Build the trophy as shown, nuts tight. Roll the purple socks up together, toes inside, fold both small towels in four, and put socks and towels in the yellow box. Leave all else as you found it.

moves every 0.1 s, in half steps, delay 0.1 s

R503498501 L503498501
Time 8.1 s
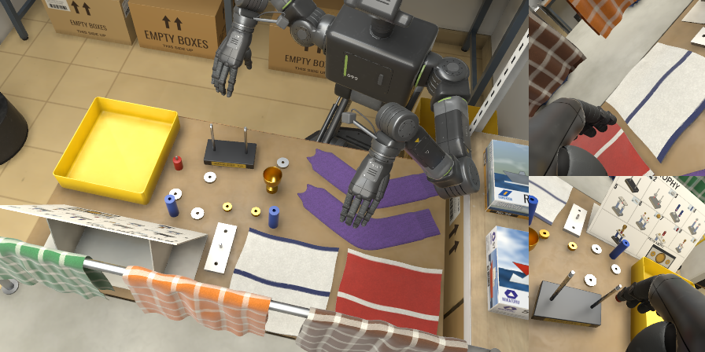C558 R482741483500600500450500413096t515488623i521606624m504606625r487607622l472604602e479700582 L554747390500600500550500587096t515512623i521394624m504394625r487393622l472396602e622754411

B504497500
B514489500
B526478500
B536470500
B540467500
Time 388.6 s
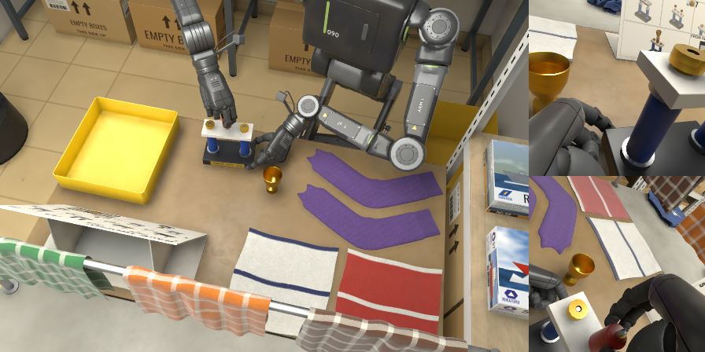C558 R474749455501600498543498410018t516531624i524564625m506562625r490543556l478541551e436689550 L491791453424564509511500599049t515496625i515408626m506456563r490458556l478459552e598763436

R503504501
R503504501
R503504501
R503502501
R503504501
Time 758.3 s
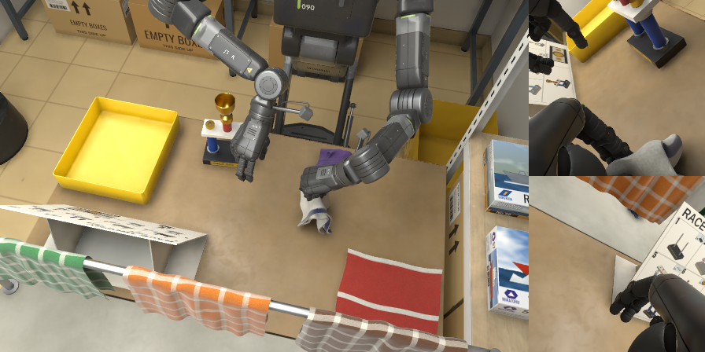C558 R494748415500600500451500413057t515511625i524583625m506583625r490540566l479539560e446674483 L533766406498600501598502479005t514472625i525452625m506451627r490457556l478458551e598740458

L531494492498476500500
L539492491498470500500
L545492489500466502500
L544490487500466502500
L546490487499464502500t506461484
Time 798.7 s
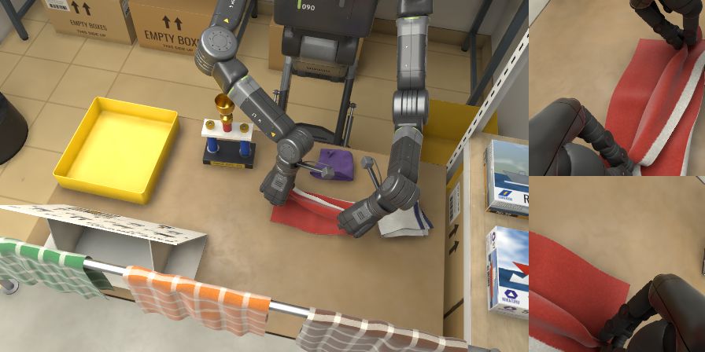C558 R513787416508592539452538421000t515533625i525547625m507546625r490543556l478542551e469705471 L557786398506593536585476547000t514464625i521459622m507449627r490457556l478458551e599745462

hold
L501492504498500500500
L500488508496500501500
L501482514494500501500e518508508
L500476518494500501500e525510510
L499468523492500502500e526512512
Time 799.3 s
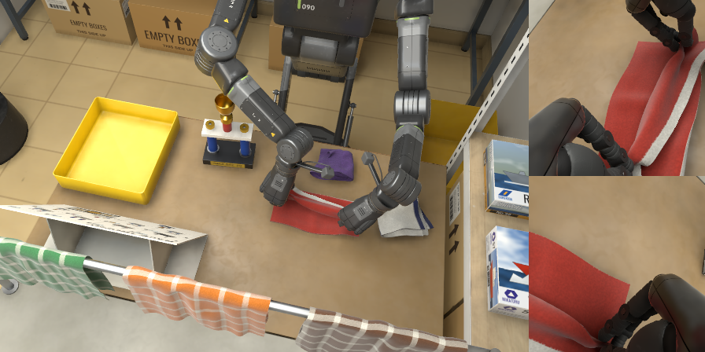C558 R513787416508592539452538421000t515533625i525547625m507546625r490543556l478542551e469705471 L558784399506594533585478547000t514464625i521459622m507449627r490457556l478458551e601747464

L500468525492500502500
L498466527490500502500
L500468527490500502500
L501468529492500502500
L501470531492500502500
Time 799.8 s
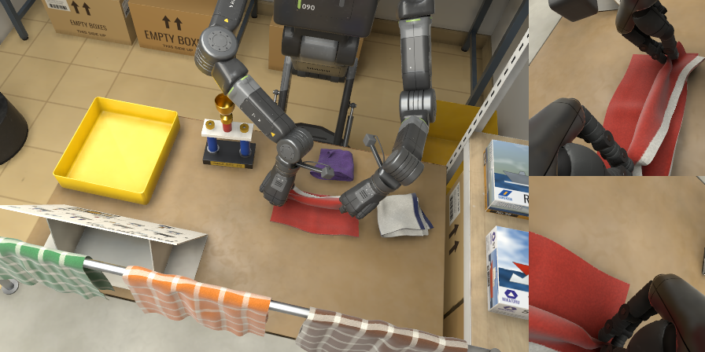C558 R513787416508592539452538421000t515533625i525547625m507546625r490543556l478542551e469705471 L558777405504597525586484549000t514464625i521459622m507449627r490457556l478458551e607751468

L502474533494500501500
L501478531494500501500
L502488526496500501500
L503502520
L503516514
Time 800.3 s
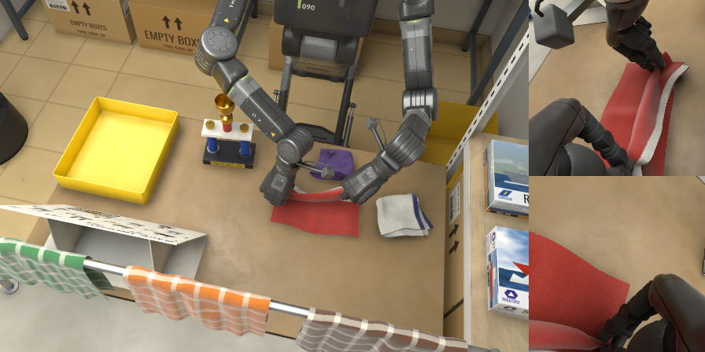C558 R513787416508592539452538421000t515533625i525547625m507546625r490543556l478542551e469705471 L558772411503598520586487550000t514464625i521459622m507449627r490457556l478458551e610755473

L504526509502502500500
L503532503506502499500
L501532498508500498500
L499528488508500498500
L499526480510500498500
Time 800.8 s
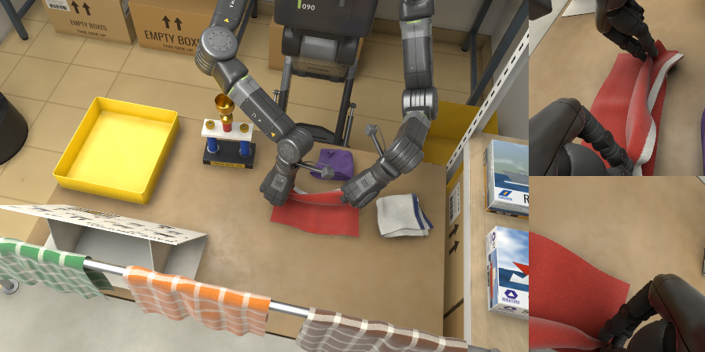C558 R513787416508592539452538421000t515533625i525547625m507546625r490543556l478542551e469705471 L559780412504597524586484549000t514464625i521459622m507449627r490457556l478458551e611756475

L498522474512500497500
L497522472512500497500
L498516476510500498500
L498514482508500498500
L497508488
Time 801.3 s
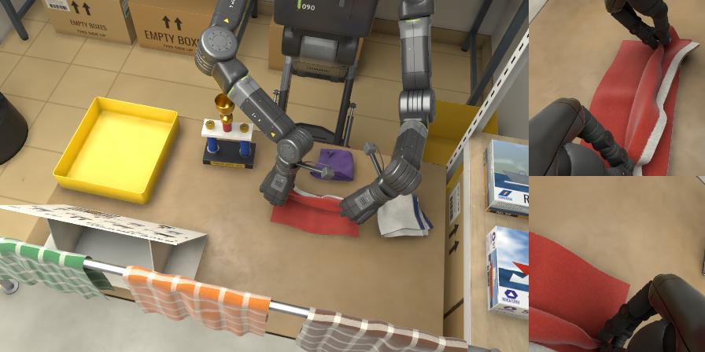C558 R513787416508592539452538421000t515533625i525547625m507546625r490543556l478542551e469705471 L559786406506594534586478547000t514464625i521459622m507449627r490457556l478458551e607752469

L498504492501500498500
hold
hold
hold
hold
R502494508492500502500t504532487i495490495m498489493r500500501 L500496508493502504500t505469486i499505498m497515491
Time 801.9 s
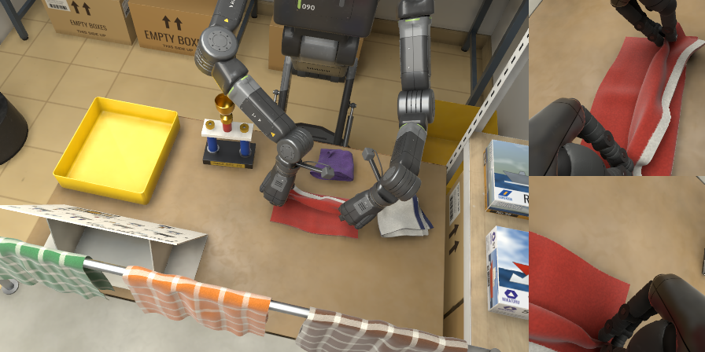C558 R513787416508592539452538421000t515533625i525547625m507546625r490543556l478542551e469705471 L559787404507593535585477546000t514464625i521459622m507449627r490457556l478458551e605750467

R503492514483502504500t502512495i499505500m500507499r500500503l500500502 L499492515485504508500t502489495i502489503m499497497r500501504l501502502
R505490519477502506500t501489500i501523502m500527501r500498508l501497505 L500490518482506509500t501513499i504468505m499480499r500502508l500501504
R505490519477502508500t500478500i501527500m500532501r500499506l501497507 L498490519482506509500t501524500i501466503m499471500r500501506l500502505
R506490517477502508500t500475501i500524500m499524500r500499503 L496490519482506509500t500528501i501469499m499475499
R506490515477504506500t500487500i499514499r500500502l500500504 L496490517482506509500t500515500i497479495m499482498r500500502l500500502
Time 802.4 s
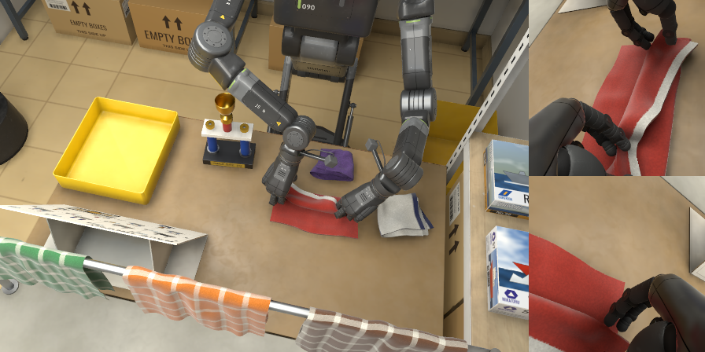C558 R514785418504597525450523417037t515520625i524571626m507575626r490541563l479539557e466702472 L559785407502597523588488545036t515478625i525429627m507425626r490459563l478460556e609754472

R506490517477504506500r500500502l500500502 L498490517482506509500t500504500i497485496m499490498r500500502l501500502
R504490517477504508500m500501500r500500502 L498492519482506509500i497491497
R505490519477502508500r500500502e507490496 L499492521482506509500i499496499m500499500r500501501l501500502
R507490519477502506500r500499501 L498492519480506509500i499500501m501502501r500501501l500500502
R505492519477502506500e502508500 L498494519479508507500i500502502m501504501
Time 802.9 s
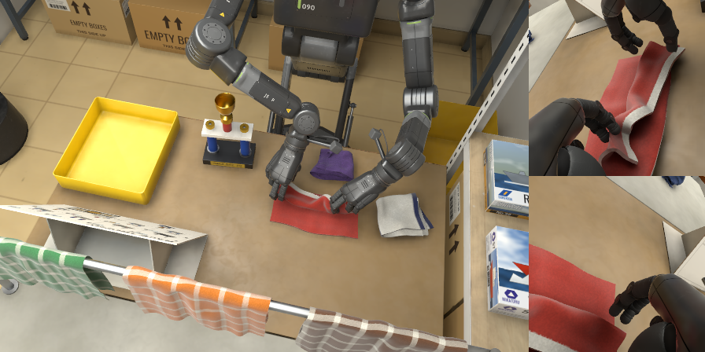C558 R515783421498600505447503415053t515513624i524581625m506581625r490541566l479539560e465699472 L558784410495600507591502542060t515487625i522412622m505412624r490459565l479461558e614759480

R504494517479504507500e500524502 L496494519481508507500i500503502m501506501
R504496516485504506500e502522501 L496496517489506505500i501504502m501506500
R503496514490504502500e502516501 L496498517495506505500i501504501m501506500
R503498514e506504499 L497498515499508502500i500503501m501505500
R504500516500502500500e504504499 L496500517500508500500i500503501
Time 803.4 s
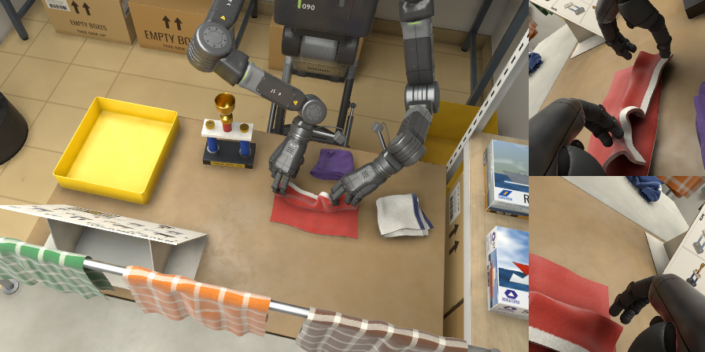C558 R516782425495599491444490418053t515513624i524581625m506581625r490540566l479539560e465702472 L558783414490599496593511535053t515487625i523418625m506419625r490460566l478461559e617763487

R504500516 L496500515
R504502516 L496502515i500501500
R502508510 L496504509
R501514504 L497510505
R499516502 L499512502m501500500
